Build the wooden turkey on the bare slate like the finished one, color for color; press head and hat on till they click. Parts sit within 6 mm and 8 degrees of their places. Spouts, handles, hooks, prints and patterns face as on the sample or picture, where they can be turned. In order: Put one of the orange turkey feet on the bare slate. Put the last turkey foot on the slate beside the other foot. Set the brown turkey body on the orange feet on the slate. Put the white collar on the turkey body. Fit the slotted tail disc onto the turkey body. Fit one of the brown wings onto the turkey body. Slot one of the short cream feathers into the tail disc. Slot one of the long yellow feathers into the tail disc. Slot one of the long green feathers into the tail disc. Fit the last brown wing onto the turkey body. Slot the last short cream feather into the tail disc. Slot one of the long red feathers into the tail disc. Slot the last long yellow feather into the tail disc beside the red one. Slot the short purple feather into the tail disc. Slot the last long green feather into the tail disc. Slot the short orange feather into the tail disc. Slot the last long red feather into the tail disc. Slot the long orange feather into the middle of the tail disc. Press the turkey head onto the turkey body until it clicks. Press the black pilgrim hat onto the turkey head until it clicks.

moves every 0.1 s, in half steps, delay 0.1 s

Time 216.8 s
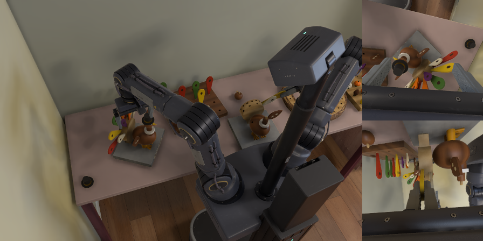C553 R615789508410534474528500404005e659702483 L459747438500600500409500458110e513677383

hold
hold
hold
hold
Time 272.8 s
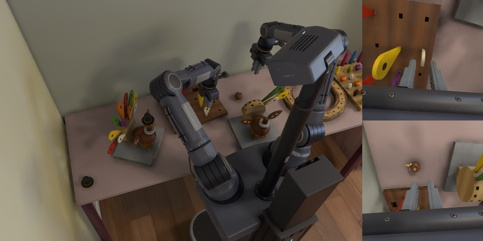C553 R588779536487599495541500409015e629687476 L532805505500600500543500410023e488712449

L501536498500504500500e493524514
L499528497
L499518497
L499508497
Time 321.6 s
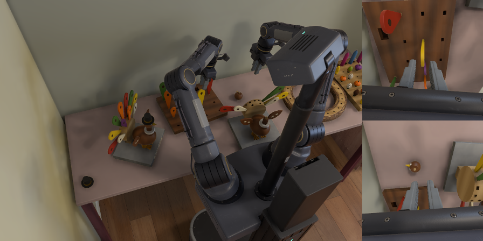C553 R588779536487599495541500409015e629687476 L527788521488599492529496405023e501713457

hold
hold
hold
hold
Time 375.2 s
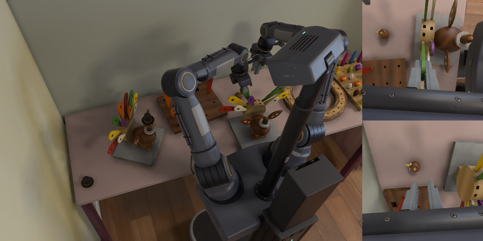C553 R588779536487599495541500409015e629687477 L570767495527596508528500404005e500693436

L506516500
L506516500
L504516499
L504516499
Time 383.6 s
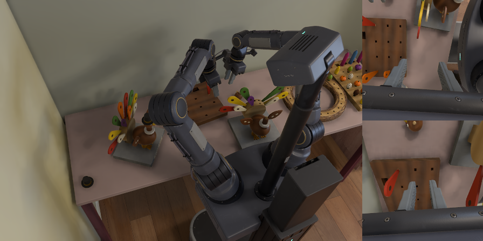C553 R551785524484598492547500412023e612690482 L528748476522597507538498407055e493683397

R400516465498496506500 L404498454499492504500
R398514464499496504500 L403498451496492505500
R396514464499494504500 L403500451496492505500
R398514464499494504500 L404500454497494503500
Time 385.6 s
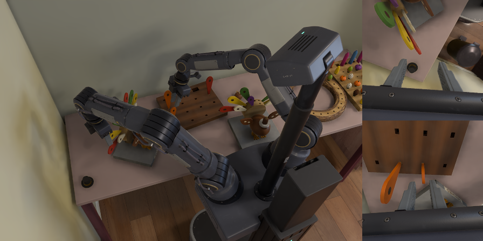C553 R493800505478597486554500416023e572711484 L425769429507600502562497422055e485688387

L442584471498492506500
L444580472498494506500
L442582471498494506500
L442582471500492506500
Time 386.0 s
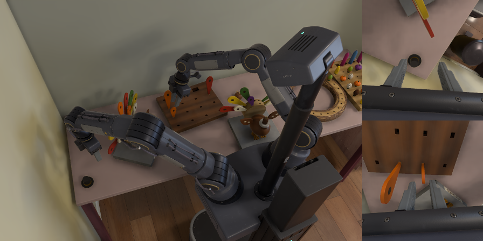C553 R493800505478597486554500416023e572711484 L412788423504600501566498425055e473696390

L444580472500492506500
L448578473499494504500e446556502
L459574477499496504500e453554501
L471560486499496504500
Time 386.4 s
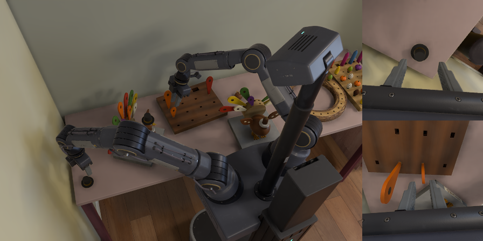C553 R493800505478597487554500416023e572711484 L400806418501600500570499429055e462708390

L487542493
L499526497
L503514499
L503504499
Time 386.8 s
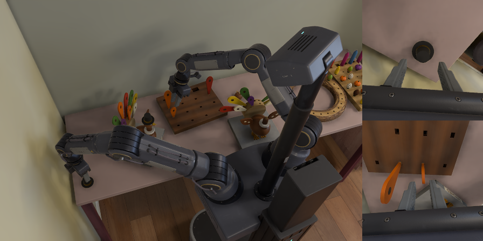C553 R493800505478597486554500416023e572711484 L398813417500600500571500429055e459712391

hold
hold
hold
hold
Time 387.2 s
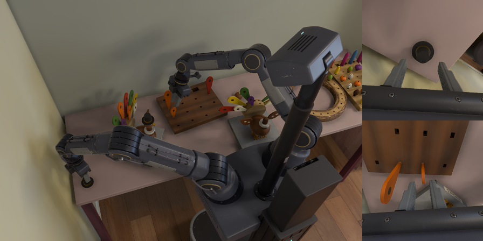C553 R493800505478597486554500416023e572711484 L398813417500600500571500429055e459712391

L506496500
hold
hold
hold
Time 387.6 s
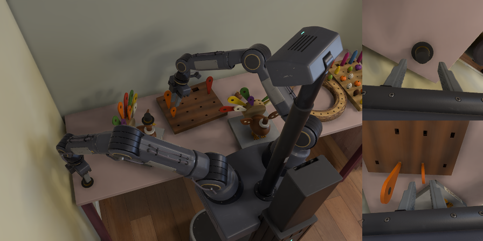C553 R493800505478597486554500416023e572711484 L398813417500600500571500429055e460711391

hold
hold
hold
hold
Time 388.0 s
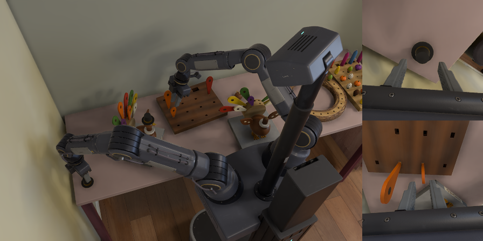C553 R493800505478597486554500416023e572711484 L398813417500600500571500429055e460711391

hold
hold
hold
hold
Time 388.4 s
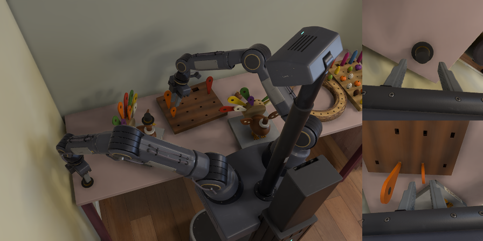C553 R493800505478597486554500416023e572711484 L398813417500600500571500429055e459712391

hold
hold
hold
hold
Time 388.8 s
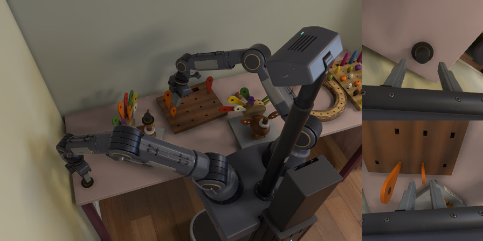C553 R493800505478597486554500416023e572711484 L398813417500600500571500429055e459712391

hold
hold
hold
R503498499500504500500
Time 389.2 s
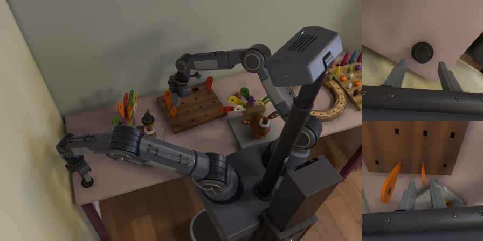C553 R493800505478597486554500416023e572711484 L398813417500600500571500429055e459711391

R503498499500508500500
R503500497499514502500
R503504497499518502500
R501512496500516500500
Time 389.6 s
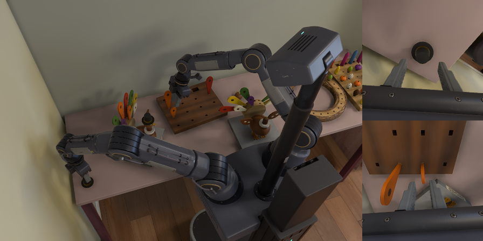C553 R493800504476596488546500411023e573710483 L398813417500600500571500429055e459711391

R499524496501510498500
R496538494500506500500
R491542495
R493538495
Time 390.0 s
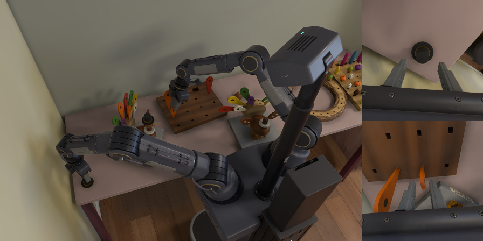C553 R492808503476597489541500409023e569713484 L398813417500600500571500429055e459712391

R497526497
R501512498
hold
R503498499500500500476
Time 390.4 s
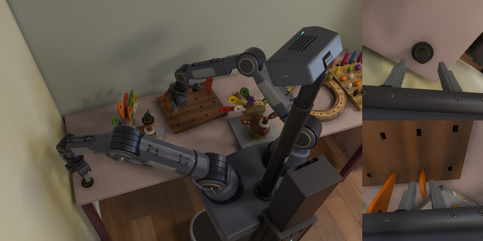C553 R491812503476597490541500409023e568715484 L398813417500600500571500429055e460711391

hold
hold
hold
hold
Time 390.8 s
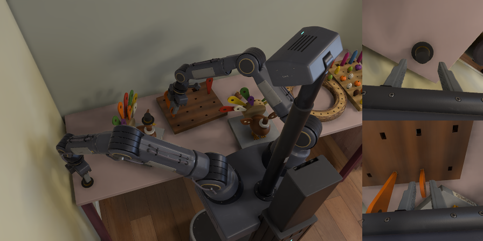C553 R491812503476597489541500409023e568715484 L398813417500600500571500429055e460711391

hold
hold
hold
R503496499
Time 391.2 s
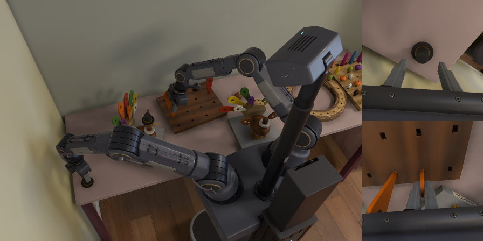C553 R491812503476597489541500409006e568715484 L398813417500600500571500429055e460711391

R503488499
R501474498
R501452498
R503430499
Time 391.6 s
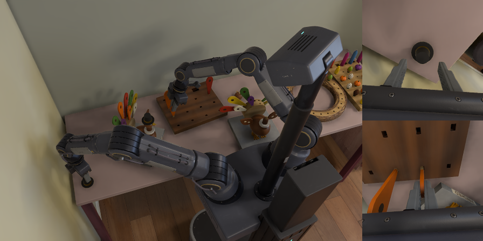C553 R491806503477597490541500409005e569713483 L398813417500600500571500429055e460711391

R511410498
R518398498499500502500
R529396497499502504500
R539402497498502506500
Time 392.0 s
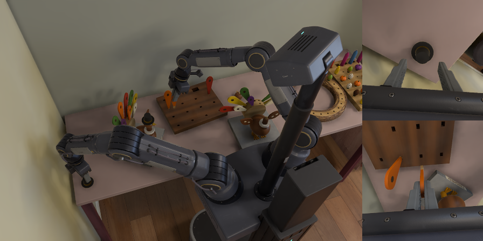C553 R494785503475596489541501409005e578702480 L398813417500600500571500429055e460711391

R546404497498502506500
R550404496498504506500
R552406497498504506500
R554408498497502508500
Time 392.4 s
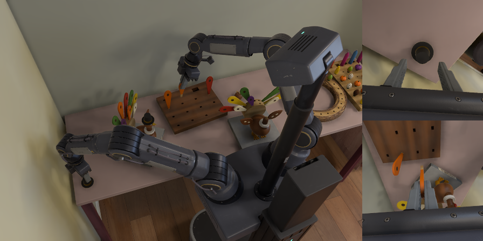C553 R504764502470595489538502408005e592692476 L398813417500600500571500429055e459712391

R561412496495502507500
R569418497495502507500e569466473
R580430496497504508500
R589442495497504508500
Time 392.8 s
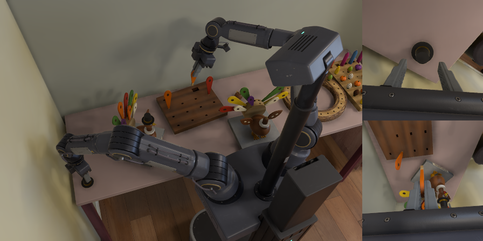C553 R519746501464592488536502407005e609684470 L398813417500600500571500429055e459712391

R597460496498502506500
R603474496498502506500
R606486495495502507500
R606494495495502507500
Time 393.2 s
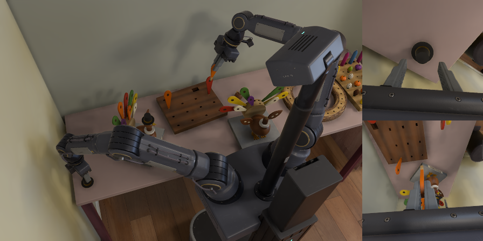C553 R541740500458590487534502406005e629680462 L398813417500600500571500429055e459712392

R606498495498502506500
R606498495498504506500 L503498499
R609498496496504505500
R607498497496502505500
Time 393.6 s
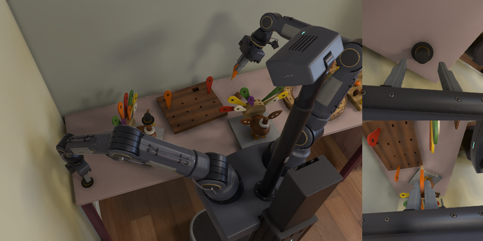C553 R564740499454588486531501405005e644680450 L399813417500600500571500429055e459712392

R607500497497502508500
R606504495497502508500
R608512495498502506500
R599524496496502505500
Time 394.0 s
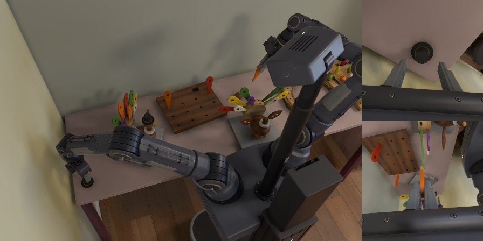C553 R587741498448584485530501404005e652681438 L399813417500600500571500429055e459712392

R579544498496502505500
R552564497499502504500
R526582498499502502500
R506592500
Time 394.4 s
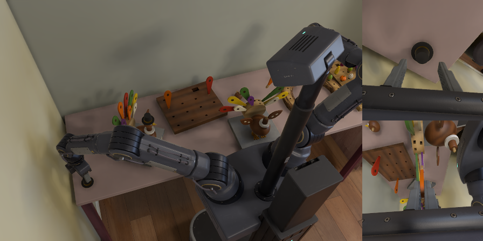C553 R599754498445582485528501404005e652681436 L399813417500600500571500429055e459712392

R494590498500500500500
R491574495
R491550495
R493528495
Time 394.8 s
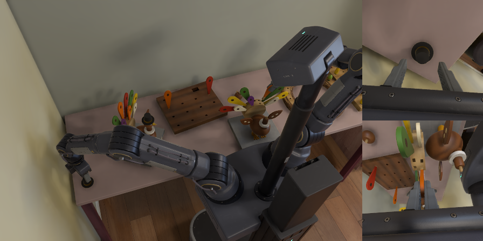C553 R597771497445582484528500404005e648680443 L398813417500600500571500429055e459712392

R497512497
hold
R503500499
hold
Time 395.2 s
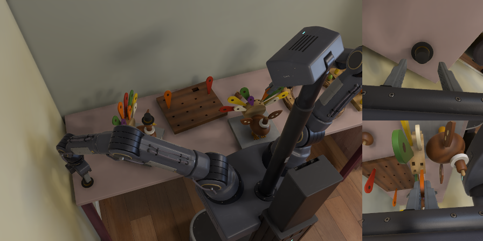C553 R596772497445582485528501404005e648680444 L399813417500600500571500429055e459712392

hold
hold
hold
hold
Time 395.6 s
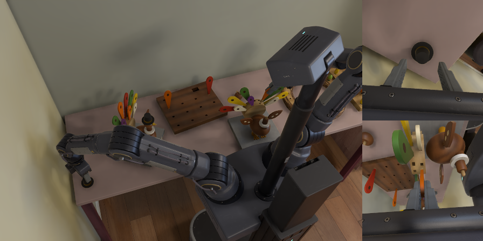C553 R596773497445582484528500404005e648680444 L398813417500600500571500429055e459712392

hold
hold
R503500499
R502504501
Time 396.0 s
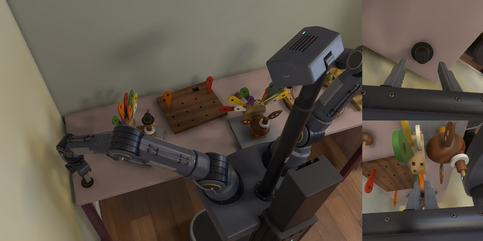C553 R596773497445582484528501404005e648680444 L399813417500600500571500429055e459712392

R500508500
R499508497
R499508496
R499510497
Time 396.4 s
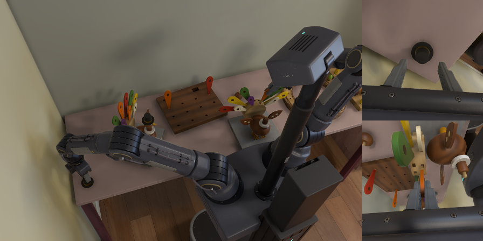C553 R595774497445582484528501404005e647680446 L399813417500600500571500429055e459712392

R501510498
R499510497
R499512497500502500500
R496514499
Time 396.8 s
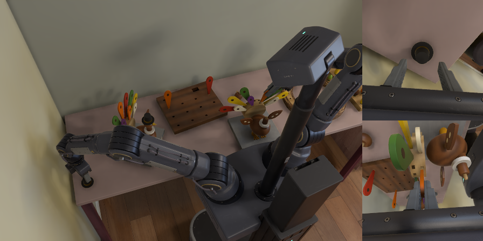C553 R595776497445582484528500404005e646680447 L399813417500600500571500429055e459712392

R497516497
R497518497
R496518499
R494518498
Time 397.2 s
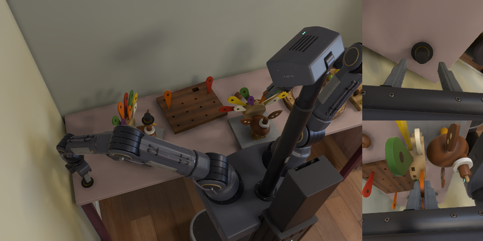C553 R594778497445582484527500404005e646680449 L399813417500600500571500429055e459712392

R495516496
R503500499500500500500
hold
hold
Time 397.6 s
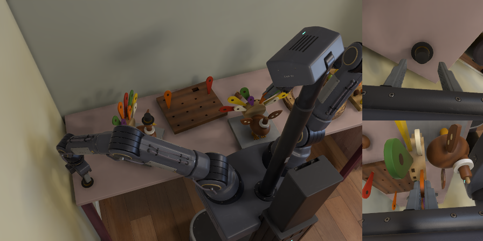C553 R594779497445582484527500404005e645680449 L399813417500600500571500429055e459712392

hold
hold
hold
hold
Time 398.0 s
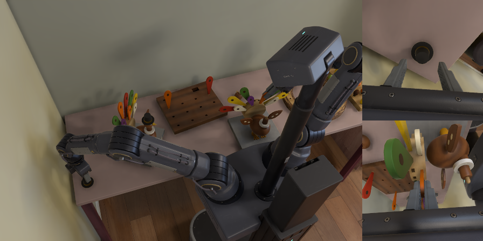C553 R594779497445582484527500404005e645680449 L398813417500600500571500429055e459712392

hold
hold
hold
hold
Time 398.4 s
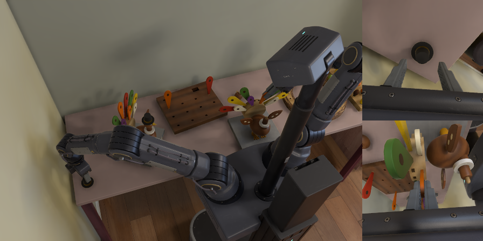C553 R594779497445582484527500404005e645680449 L398813417500600500571500429055e459712392

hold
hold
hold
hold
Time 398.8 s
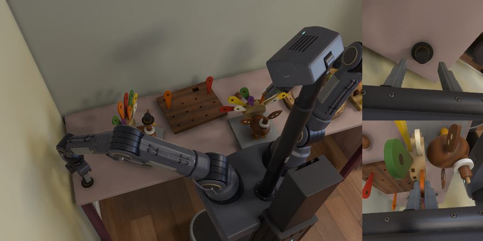C553 R594779497445582484527500404005e645680449 L399813417500600500571500429055e459712392

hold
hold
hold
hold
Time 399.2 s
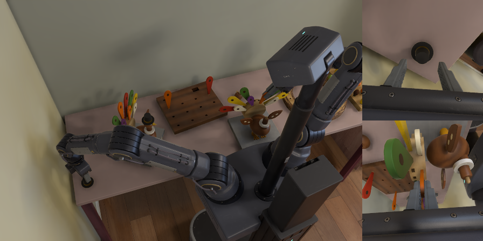C553 R594779497445582484527500404005e645680449 L399813417500600500571500429055e459712392

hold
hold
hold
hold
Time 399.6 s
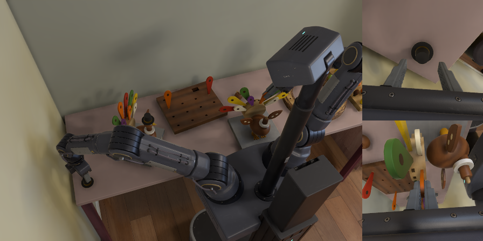C553 R594779497445582484527500404005e645680449 L399813417500600500571500429055e459712392

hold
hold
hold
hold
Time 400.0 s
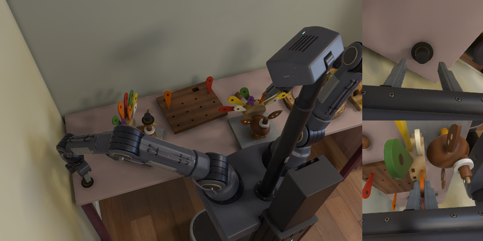C553 R594779497445582484527500404005e645680449 L399813417500600500571500429055e459712392

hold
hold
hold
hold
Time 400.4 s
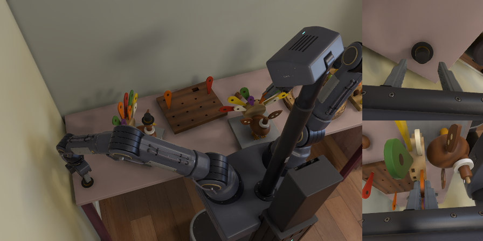C553 R594779497445582484527500404005e645680449 L399813417500600500571500429055e459712392

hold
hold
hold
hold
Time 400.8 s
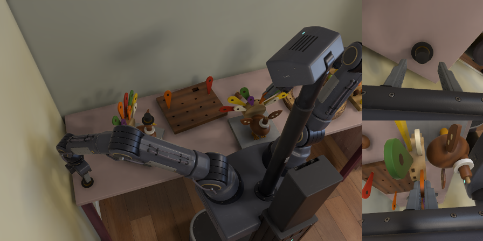C553 R594779497445582484527500404005e645680449 L399813417500600500571500429055e459712392

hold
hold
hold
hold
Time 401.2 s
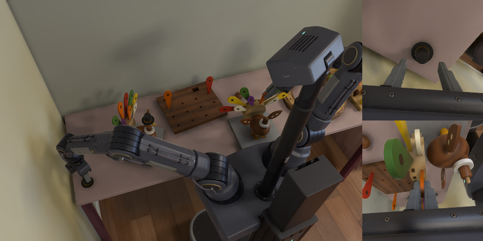C553 R594779497445582484527500404005e645680449 L399813417500600500571500429055e459712392

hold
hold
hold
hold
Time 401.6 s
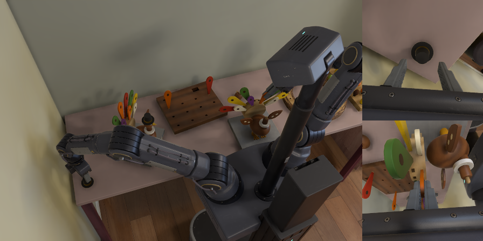C553 R594779497445582484527500404005e645680449 L399813417500600500571500429055e459712392

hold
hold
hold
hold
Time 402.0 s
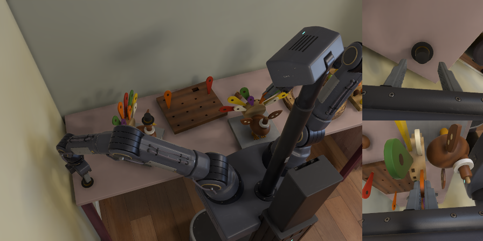C553 R594779497445582484527500404005e645680449 L399813417500600500571500429055e459712392

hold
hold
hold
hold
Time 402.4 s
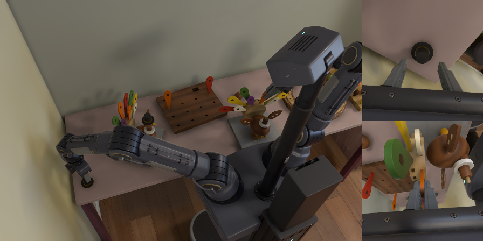C553 R594779497445582484527500404005e645680449 L399813417500600500571500429055e459712392

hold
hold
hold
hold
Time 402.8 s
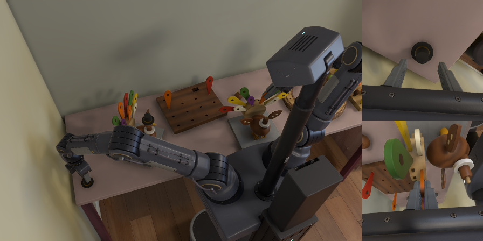C553 R594779497445582484527500404005e645680449 L399813417500600500571500429055e459712392

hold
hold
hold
R501500498500500500510
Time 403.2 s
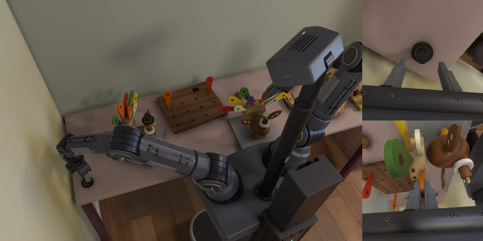C553 R594779497445582484527500404005e645680449 L399813417500600500571500429055e459712392

hold
hold
hold
R503498499
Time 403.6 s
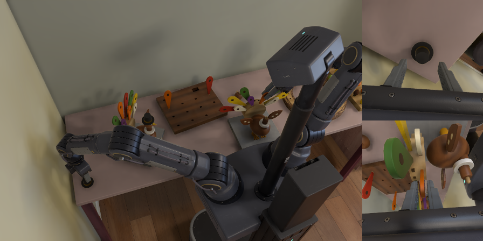C553 R594779497445582484527500404015e645680449 L398813417500600500571500429055e459712392

R508490501
R516480503
R523468506
R526458509501500498508
